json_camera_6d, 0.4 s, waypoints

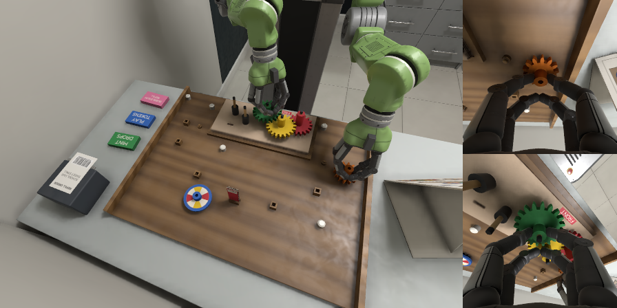R 113 -132 673, 19 72 67, 92 -37 13, 17, tips 18 -17 146, 18 16 146, -18 7 143, -18 -7 143. L 300 46 587, -4 78 62, 93 25 -26, 15, tips 19 17 146, 18 -15 146, -18 -7 144, -18 5 144. Base. Camera 596, -9 -54 -84
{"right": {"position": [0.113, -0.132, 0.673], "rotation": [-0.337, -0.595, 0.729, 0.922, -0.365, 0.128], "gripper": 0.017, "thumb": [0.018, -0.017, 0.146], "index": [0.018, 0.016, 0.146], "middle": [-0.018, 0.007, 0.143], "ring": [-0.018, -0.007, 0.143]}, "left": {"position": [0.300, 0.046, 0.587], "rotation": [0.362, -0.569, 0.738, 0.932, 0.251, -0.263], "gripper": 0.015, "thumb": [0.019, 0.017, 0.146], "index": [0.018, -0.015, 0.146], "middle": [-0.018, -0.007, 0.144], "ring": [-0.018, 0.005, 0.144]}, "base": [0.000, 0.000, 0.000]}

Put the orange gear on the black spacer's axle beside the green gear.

{"right": {"position": [0.093, -0.141, 0.631], "rotation": [-0.312, -0.603, 0.734, 0.931, -0.348, 0.110], "gripper": 0.028, "thumb": [0.018, -0.024, 0.146], "index": [0.018, 0.022, 0.146], "middle": [-0.018, 0.017, 0.144], "ring": [-0.018, -0.017, 0.144]}, "left": {"position": [0.243, -0.018, 0.555], "rotation": [0.388, -0.561, 0.731, 0.920, 0.275, -0.278], "gripper": 0.000, "thumb": [0.019, 0.009, 0.144], "index": [0.018, -0.002, 0.141], "middle": [-0.018, -0.001, 0.142], "ring": [-0.018, 0.000, 0.142]}, "base": [0.000, 0.000, 0.000]}
